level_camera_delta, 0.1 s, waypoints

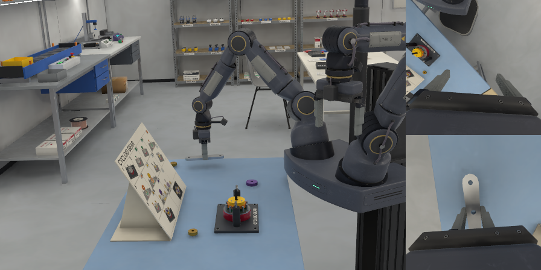R -28 722 2063, 0 100 0, 7 0 -100, 32. L 333 392 1301, 0 100 -1, 65 0 -76, 110. Base. Camera 775, -1 29 96, 100 5 0

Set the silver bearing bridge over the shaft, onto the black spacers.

R520476401500468500495 L500500500501501500500 B499499500
